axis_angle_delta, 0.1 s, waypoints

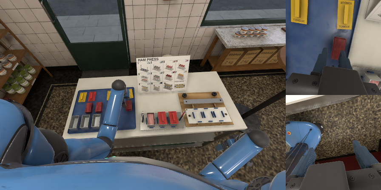R 317 -444 982, 0 0 -100, 23 -97 0, 94. L 526 235 986, 22 6 -97, 24 -97 0, 30. Base. Camera 99 13 1744, 54 10 -84, 19 -98 0

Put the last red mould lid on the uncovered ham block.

right position: 0.1 0.0 -0.1
left position: 1.4 7.5 -1.4; rotation: 0.17 -0.98 -0.05 1.6
base: 0.1 0.0 0.0
